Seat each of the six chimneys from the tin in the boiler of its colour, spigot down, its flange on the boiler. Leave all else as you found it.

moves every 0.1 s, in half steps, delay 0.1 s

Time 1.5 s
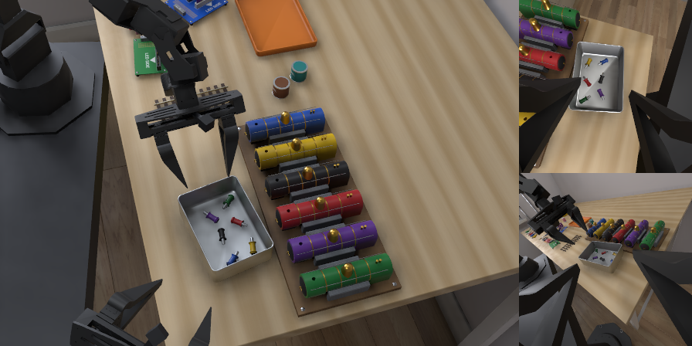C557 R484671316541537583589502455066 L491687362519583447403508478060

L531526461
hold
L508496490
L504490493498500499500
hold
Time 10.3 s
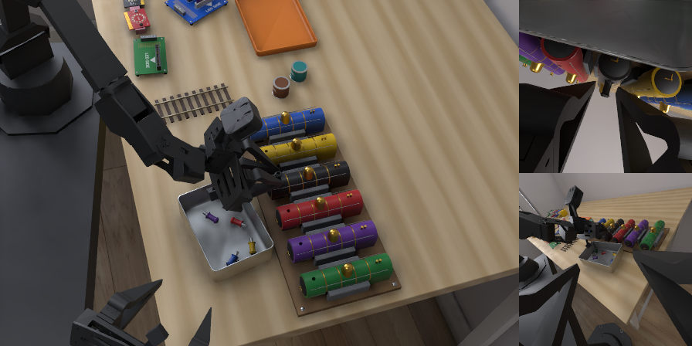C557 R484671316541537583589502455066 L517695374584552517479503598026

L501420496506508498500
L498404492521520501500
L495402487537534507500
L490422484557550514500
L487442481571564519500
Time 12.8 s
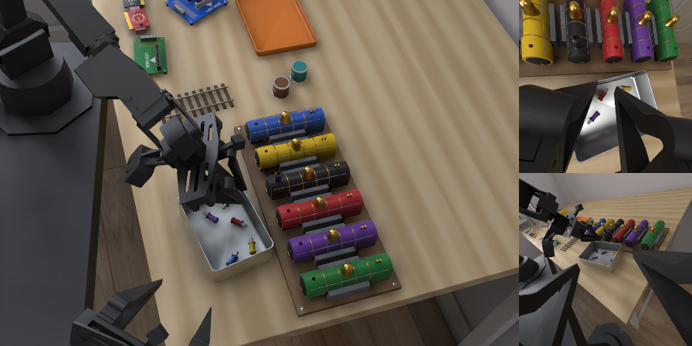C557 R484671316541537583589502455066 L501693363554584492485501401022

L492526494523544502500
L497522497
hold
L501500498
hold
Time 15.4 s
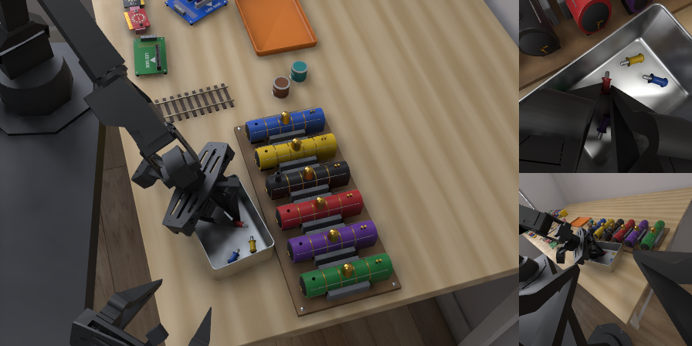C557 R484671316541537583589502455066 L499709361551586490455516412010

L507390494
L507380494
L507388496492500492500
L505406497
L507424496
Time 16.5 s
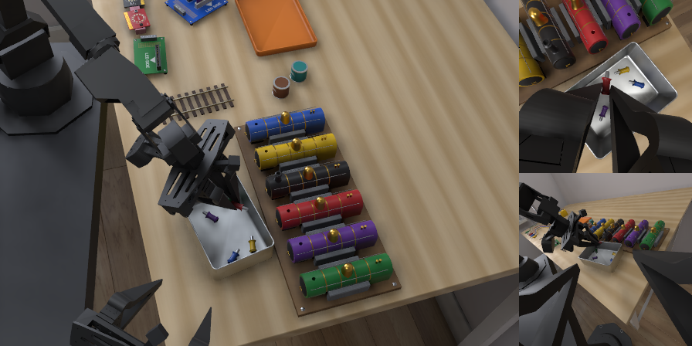C557 R484671316541537583589502455066 L499695361550586490456516412010

L515488494483452498500
L519488493477438498500
L523480494472422495500
L526476495467412492500
L526476495464406489500
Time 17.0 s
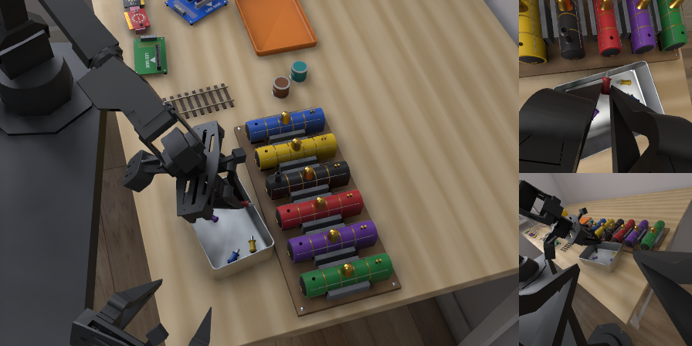C557 R484671316541537583589502455066 L502695361553585500500500400010

L526476495463406485500
L524478496462406481500
L524478496461404477500
L524478496460404473500
L524476496459404471500
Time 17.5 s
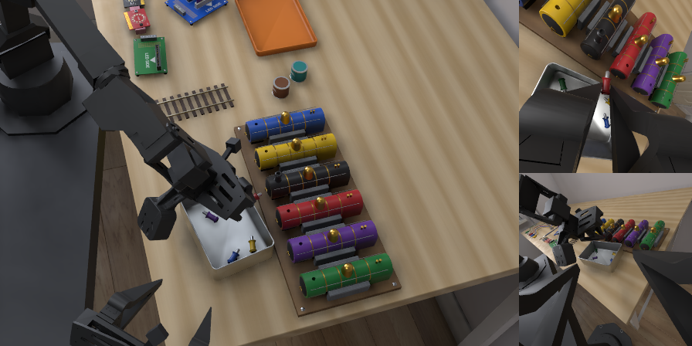C557 R484671316541537583589502455066 L505693361556582514556475421010

L524476496458406467500
L524474496457406464500
L524474498456406460500
L524474498453406456500
L524474498452406453500
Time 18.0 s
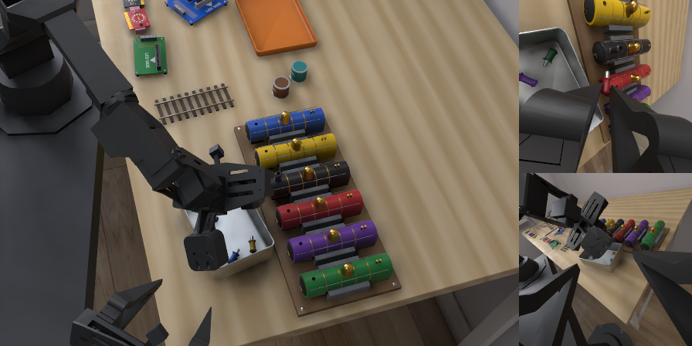C557 R484671316541537583589502455066 L509692362558575530581445482010

L524474496453406448500
L524474496452408444500
L524474496451410440500
L522474498450412437500
L522472498449412433500
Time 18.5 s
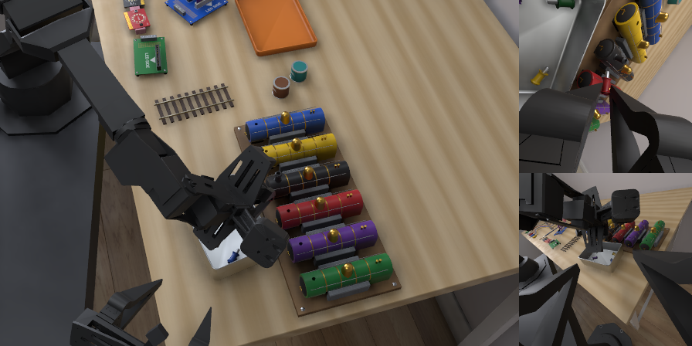C557 R484671316541537583589502455066 L513690362559567545546426549010

L522472498448414429500
L522472496447416425500
L522472496449418422500
L522474498448422421500
L521478501451428424500
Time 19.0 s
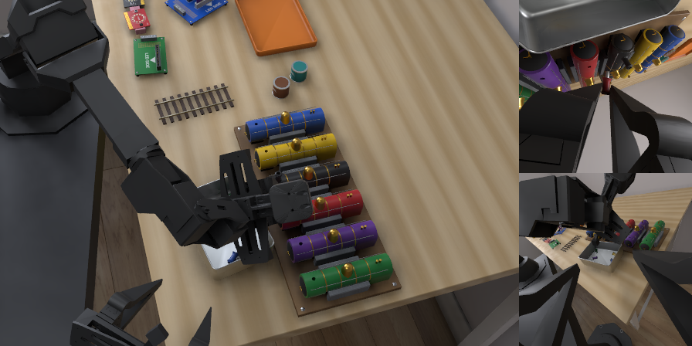C557 R484671316541537583589502455066 L518687362557556560465451580010

L519484501457438429500
L517492502467454445500
L513500503478470462500
L509502502489486482500
L506498500498498492500
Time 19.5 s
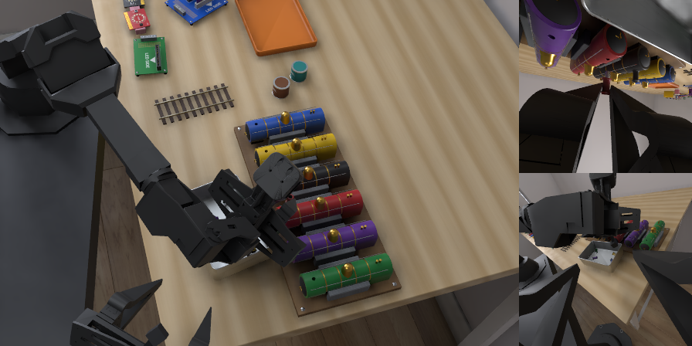C557 R484671316541537583589502455066 L520689362556551565431484571010

L504492501
hold
hold
hold
hold
hold
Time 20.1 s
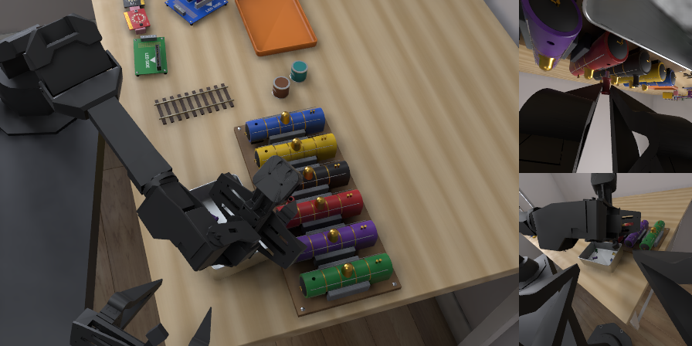C557 R484671316541537583589502455066 L520690362556550566431484571010

hold
L501490498
L501496496499502498500
L501504496
L501510496
L499514496
L497516497498500499500
L497514497
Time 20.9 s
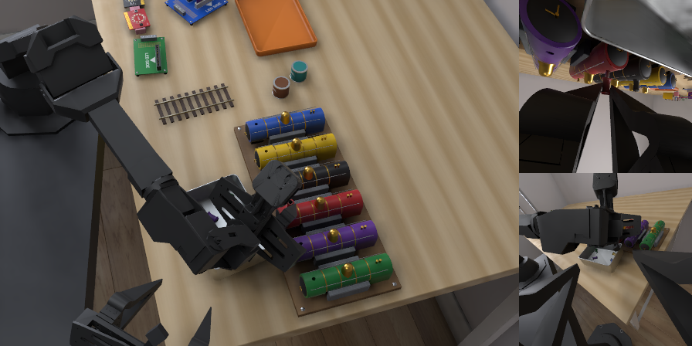C557 R484671316541537583589502455066 L520692362557549566431484571010

hold
hold
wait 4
L498466499492500500500
L496424499486498495500
L496416499488498495500
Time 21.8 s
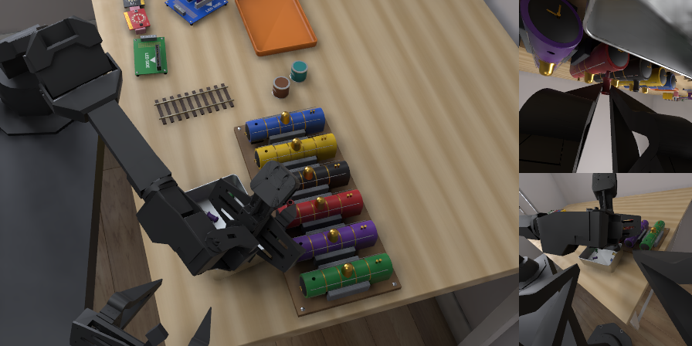C557 R484671316541537583589502455066 L520692362557550566431485571010

L496416499490500492500
L501430502494500491500
L501452504498502492500
L502472501500502494500
L504490499
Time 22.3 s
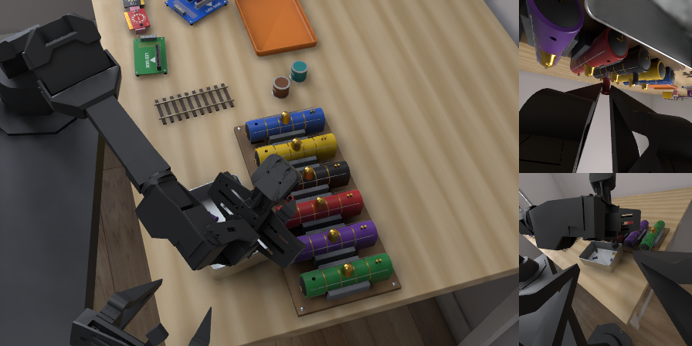C557 R484671316541537583589502455066 L520689362557549566431485571010

L503494497501502496500
hold
hold
hold
hold
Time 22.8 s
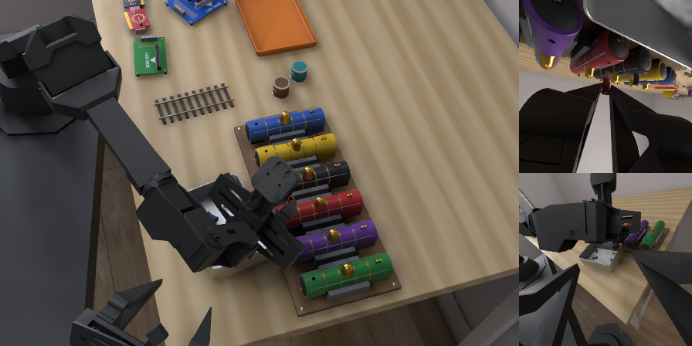C557 R484671316541537583589502455066 L520690362557549566431485571010

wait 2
L502468499491500496500
L503450503482500494500
L501452504477500498500
L501454504477500498500
L501454504478500495500
hold
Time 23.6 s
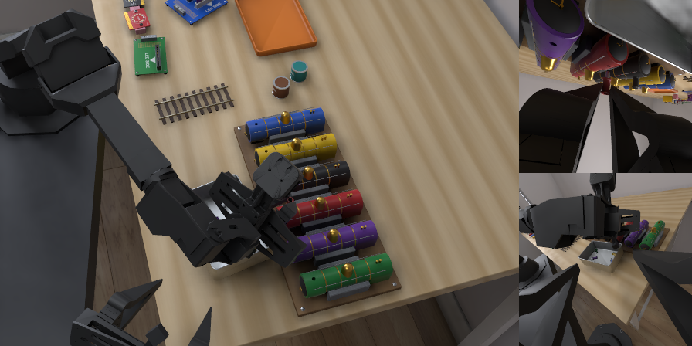C557 R484671316541537583589502455066 L520691362556554563432487572010

L503454503
L503452503
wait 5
L504456501492500494500
L504466501
L504490501497500497500
L504512501499500498500
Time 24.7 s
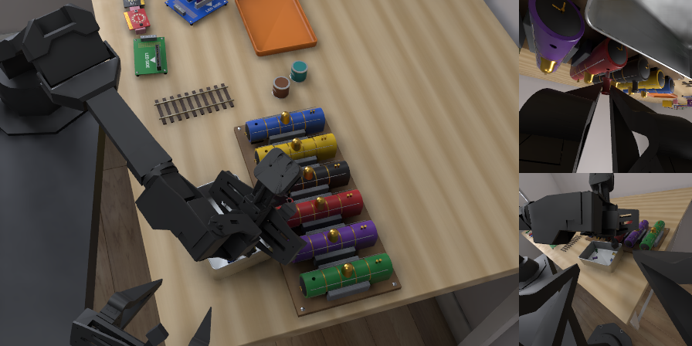C557 R484671316541537583589502455066 L520692362556556561432489572010

L504518501500500500500
L504518501
hold
L502498501
L502498501
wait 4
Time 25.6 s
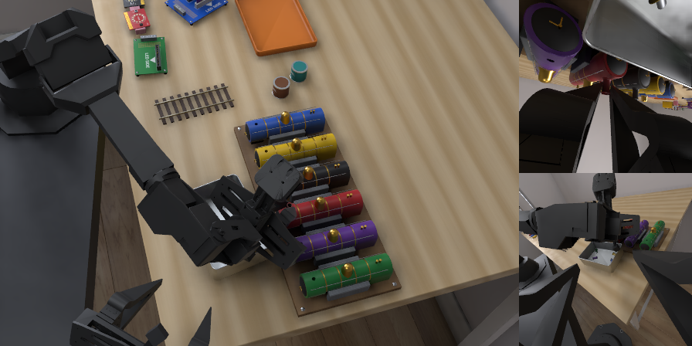C557 R484671316541537583589502455066 L520695362555556562432488572010

L504488499497500497500
L506480498495502497516
L506478498
hold
hold
L502470499497500497512
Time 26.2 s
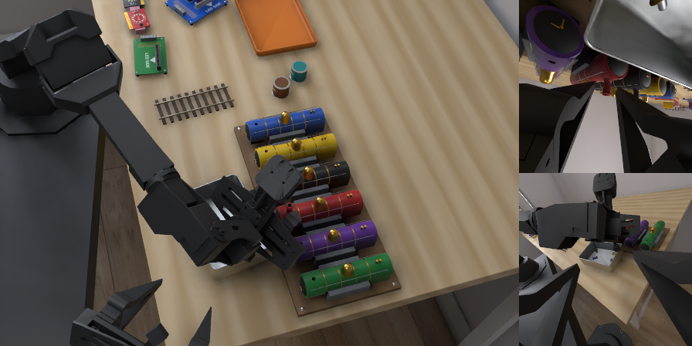C557 R484671316541537583589502455066 L520695361556556561432488573026

L499438502495500497500
L493408504494500502500
L483400505496504516500
L474408505498508533500
L462444504502512555500
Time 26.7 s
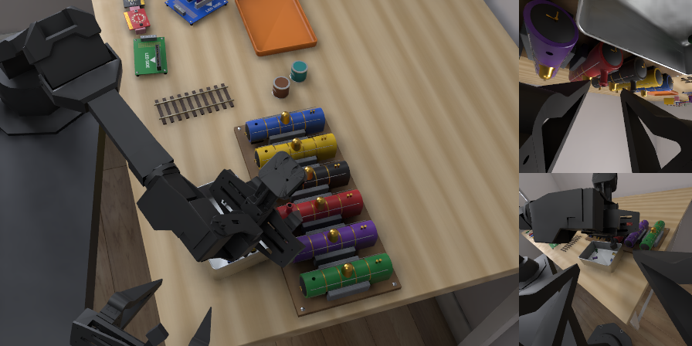C557 R484671316541537583589502455066 L518690362551560562436478574038

L453478504505516573500
L447494504503522584500
L443504505499528591500
L443502505494532595500
L443496505486536595500
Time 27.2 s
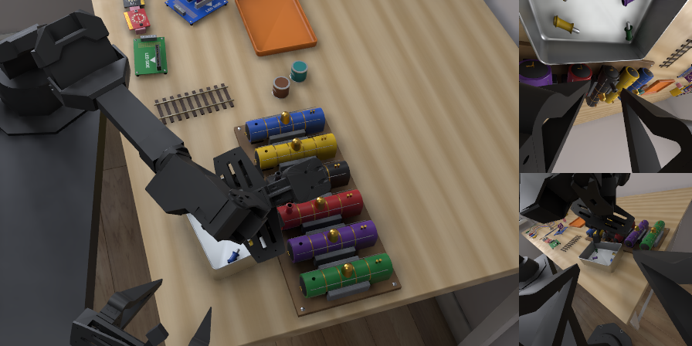C557 R484671316541537583589502455066 L509690362524577559467449579038

L443492503479544594500
L441486503473550594500
L441474505465556588500
L443468505459558581500
L452478504458554567500
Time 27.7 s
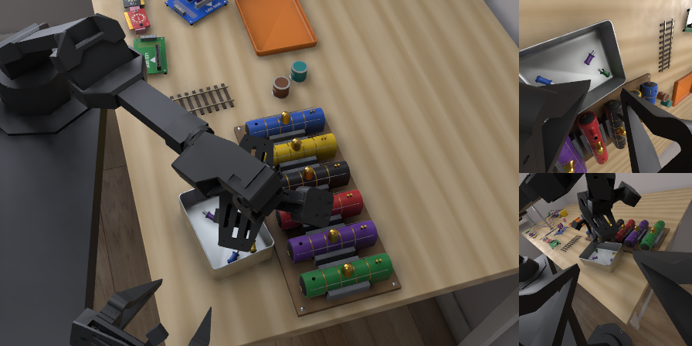C557 R484671316541537583589502455066 L496692363482587545536463586038

L461482502461544549500
L475482500470528528500
L487480499
hold
L500464500492502494500
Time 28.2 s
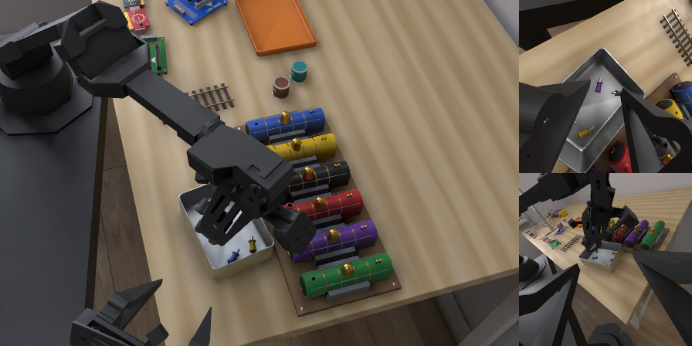C557 R484671316541537583589502455066 L491696363467586538559487580038

hold
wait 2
L502470499494508491484
L502486499494514491500
L501510498494518491500
L501528498494516493500
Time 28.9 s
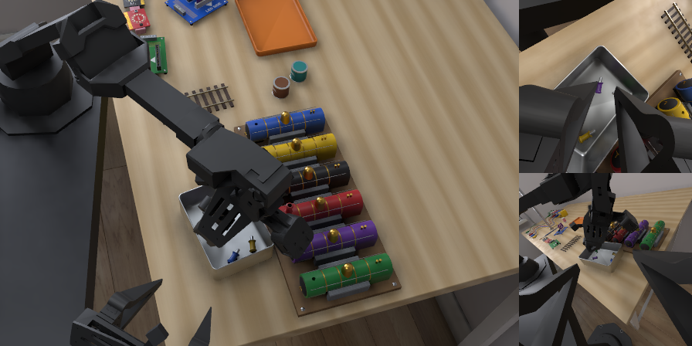C557 R484671316541537583589502455066 L491700364469586540563488577022

L501544498497510497500
L502548499499504498500
L502538499
L502530499501498498500
hold
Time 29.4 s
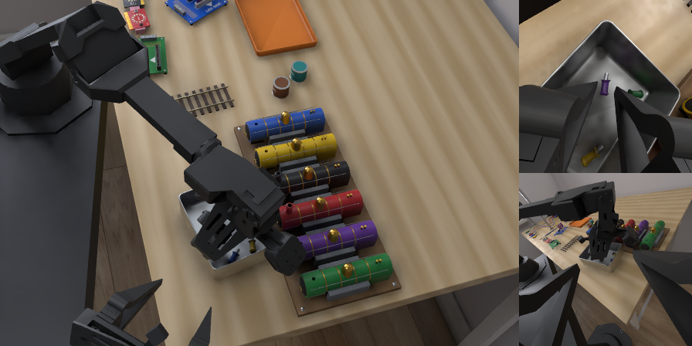C557 R484671316541537583589502455066 L491710364470586541566488574022

hold
hold
L501504498499500498478
hold
hold
hold
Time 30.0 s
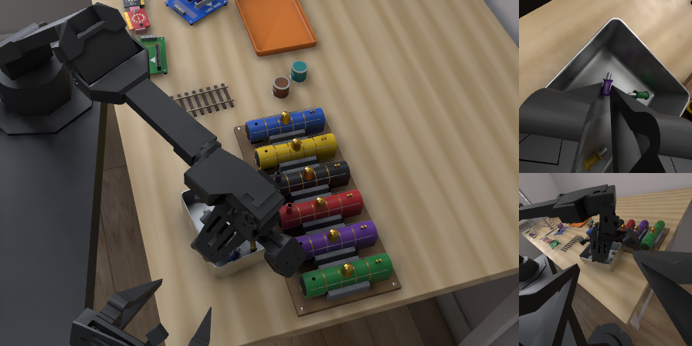C557 R484671316541537583589502455066 L491710363470586541566487574010

L502496499
L503458497496498493500
L503416495491498490500
L503390495492500492500
L503374495
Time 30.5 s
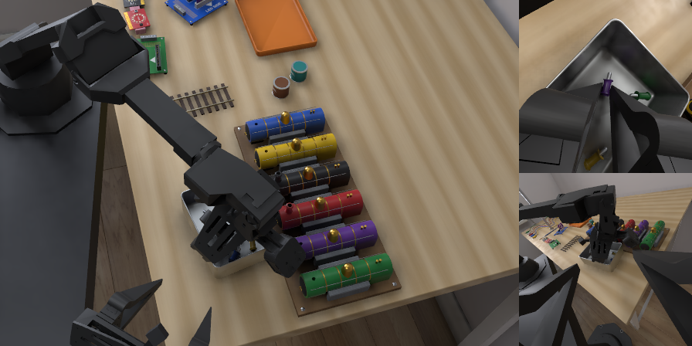C557 R484671316541537583589502455066 L491709364470586541565487575010

L503376497
L504390499
L504410499
L504426499
hold
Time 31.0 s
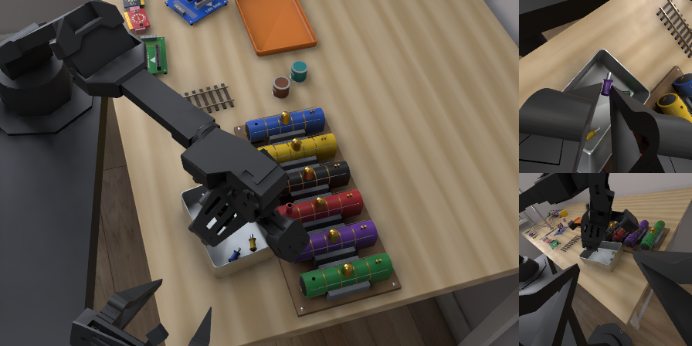C557 R484671316541537583589502455066 L491696363470586541566488575010

hold
hold
L502456499
L504456499493498489500
L509454496493492481500
L518452489491482467500
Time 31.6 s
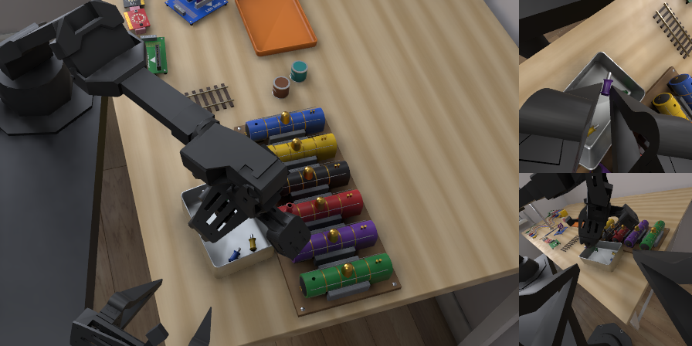C557 R484671316541537583589502455066 L491694363470587540565487575010

L533450483487470450500
L541448477483458436500
L551448474473450422500
L556448471465448412500
L560446468452452405500
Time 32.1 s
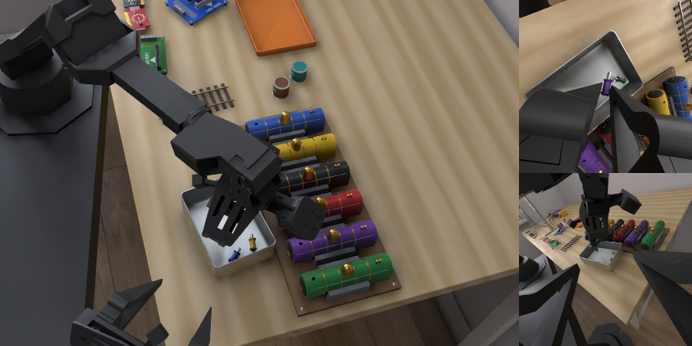C557 R484671316541537583589502455066 L498694360492595531537474589010

L559442466444460403500
L559440466436470405500
L557438466433482408500
L557438466435496411500
L555438465443510416500
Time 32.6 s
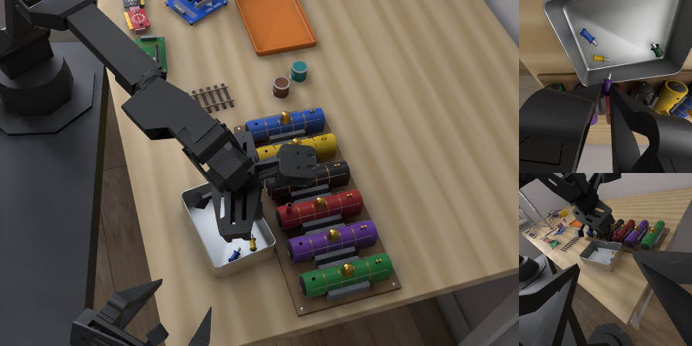C557 R484671316541537583589502455066 L510692354544590502501497600010

L552444464459528422500
L549452465479544427500
L543474466504554435500
L539494473522556443500
L530504480527544454500
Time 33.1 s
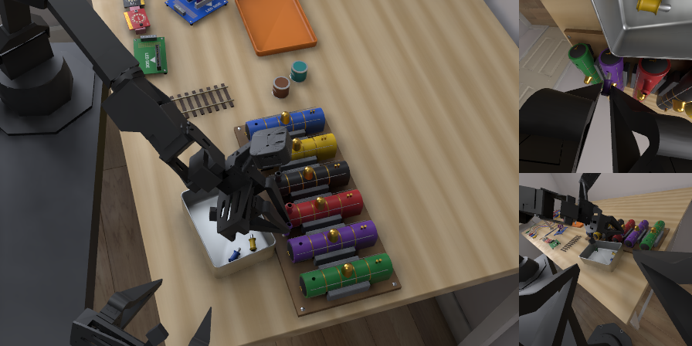C557 R484671316541537583589502455066 L520690348576561477520512597010

L522514488525530469500
L513510495
L506502500506506492500
hold
hold
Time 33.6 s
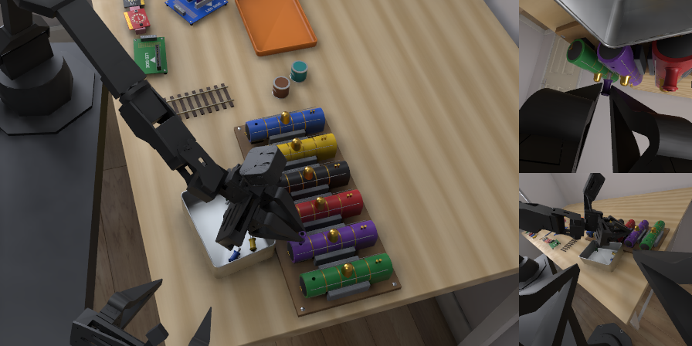C557 R484671316541537583589502455066 L524691346582548469539493592010

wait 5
L501496502
L501500504500500500500
L501502504
L501502504
L503504503
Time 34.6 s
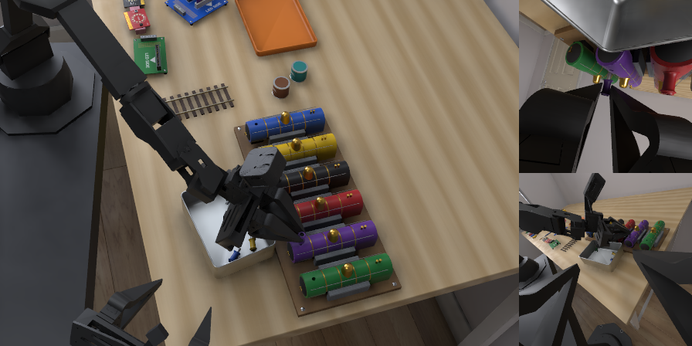C557 R484671316541537583589502455066 L524692346582549469539493592010

L502508501
L502512501
L500516500
L500512500
L500506500
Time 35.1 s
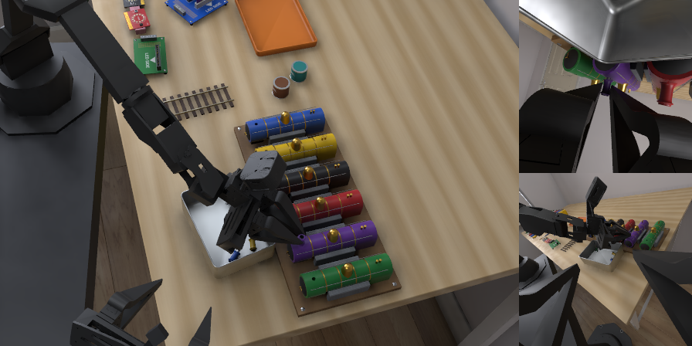C557 R484671316541537583589502455066 L524695346582549469539493592010

hold
hold
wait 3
L501490502498500501500
L500478500498500499516
L500476500
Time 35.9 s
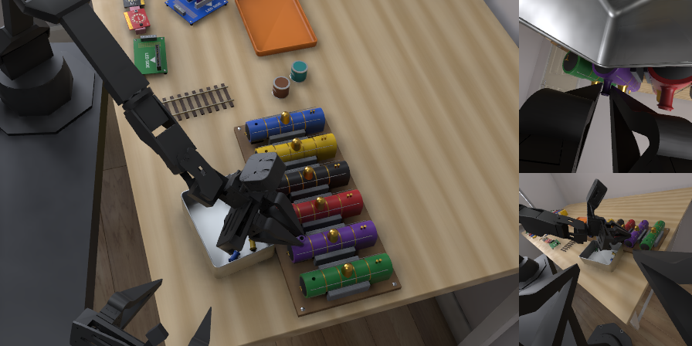C557 R484671316541537583589502455066 L524695346582548469539493592010

L502474499
hold
L501466498495500495496
L501436496492502494500
L499408496492504494500
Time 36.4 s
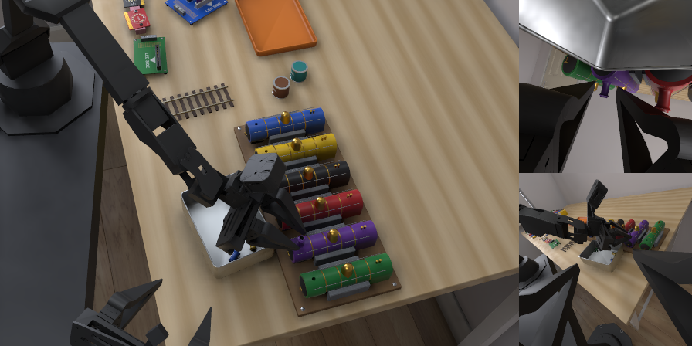C557 R484671316541537583589502455066 L524696346581549469539493592025

L495392495492506500500
L490388494487506507500
L484408494478504520500
L478428493471500530500
L473442493465496538500
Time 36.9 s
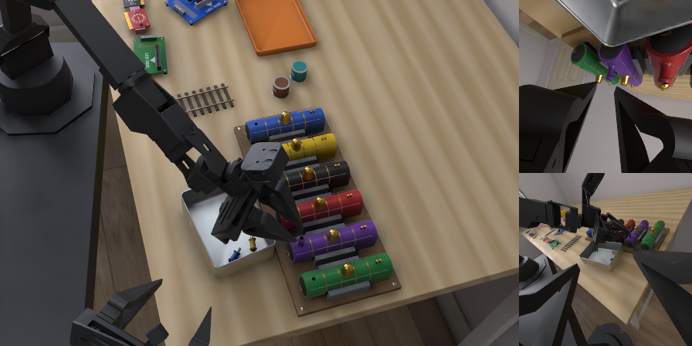C557 R484671316541537583589502455066 L521690346575557466544496590022

L471448493467496542500
L469456494480506540500
L467462494493520535500
L467478494509540527500
L469492494520558520500
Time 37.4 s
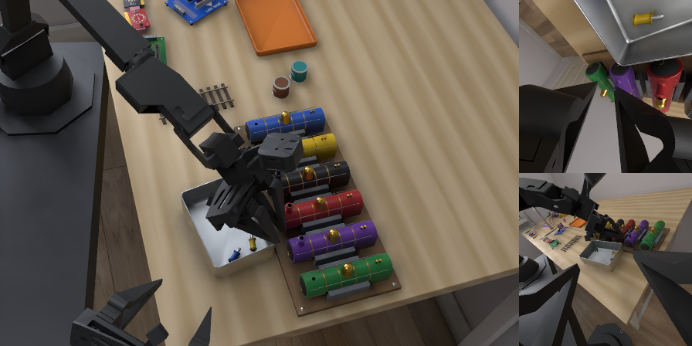C557 R484671316541537583589502455066 L515691346556572459545515588022

L470492495525574510500
L470494495528584505500
L470490497526594497500
L470486497523602492500
L470488497518608489500
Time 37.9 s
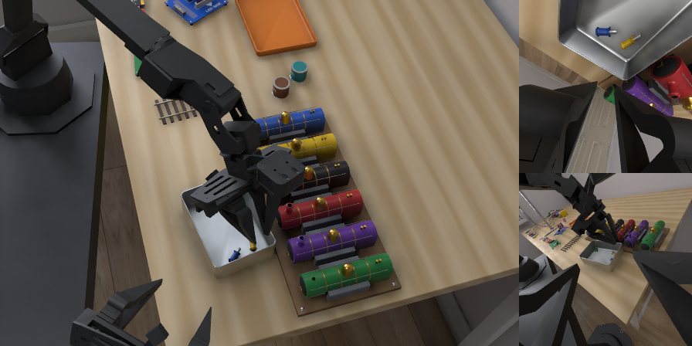C557 R484671316541537583589502455066 L507692345524586454586503550022

L472488497513612486500
L472490497506614484500
L473494499501612481500
L475500498495598483500
L479508499494582485500
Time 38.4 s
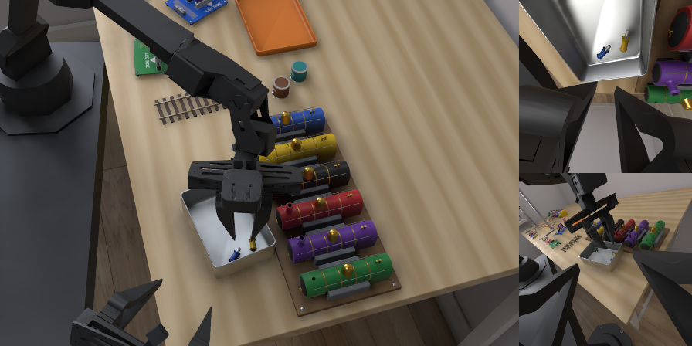C557 R484671316541537583589502455066 L501693346498589454598493481022

L487510499494552491500
L494510500497526495500
hold
L501496498498502499500
hold
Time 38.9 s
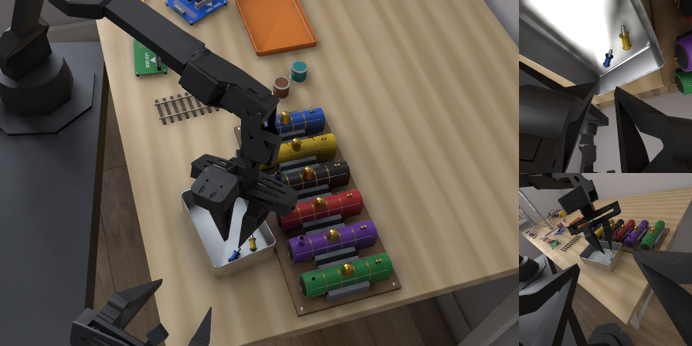C557 R484671316541537583589502455066 L498697346486589456584487447022

hold
hold
hold
L502504499
L504518501
L504534501498500499500
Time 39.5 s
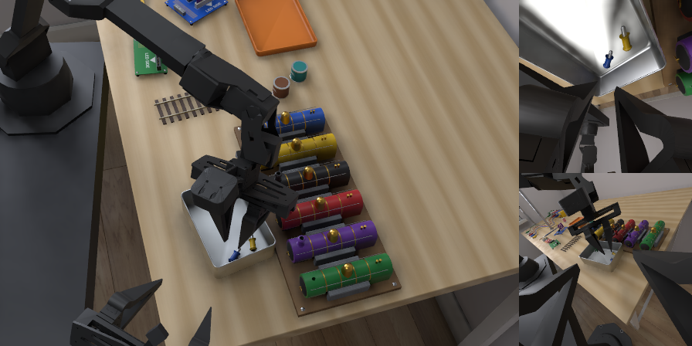C557 R484671316541537583589502455066 L498699346486589456584487447022

L507546502498500499500
L507546502
L506542500498500499500
L504532501
L502522499
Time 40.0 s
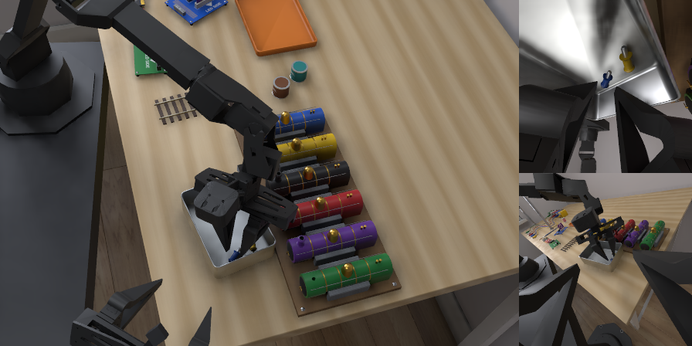C557 R484671316541537583589502455066 L499707346486589456583486446022

L502510499
L504502499
hold
L502500499498500499478
hold
